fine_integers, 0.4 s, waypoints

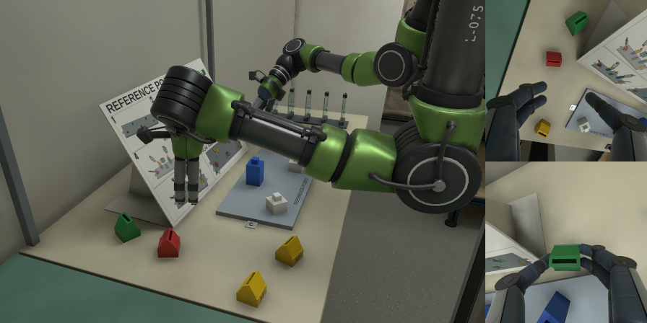R 574 -311 73, 43 14 -89, -5 -98 -18, 34, tips 0 -25 144, 12 26 146, -12 27 146. L 467 201 151, 15 -14 -98, 45 -87 20, 58, tips 0 38 145, 12 -37 146, -12 -37 147. Base. Camera 81 751 550, 39 -79 -47, -90 -44 0
57397,-31116,7273,-28995,1362,-6414,3420,0,-2490,14412,1152,2614,14604,-1152,2665,14618,46709,20060,15139,28733,7164,1701,5758,0,3791,14516,1152,-3670,14626,-1151,-3685,14660,0,0,0

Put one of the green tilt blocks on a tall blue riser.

50172,-28084,12741,-29153,6898,-6906,1921,0,-684,13813,1152,913,14103,-1151,828,14049,46727,20095,15146,28743,7071,1705,5852,0,3815,14518,1152,-3701,14630,-1151,-3751,14587,-3,0,0
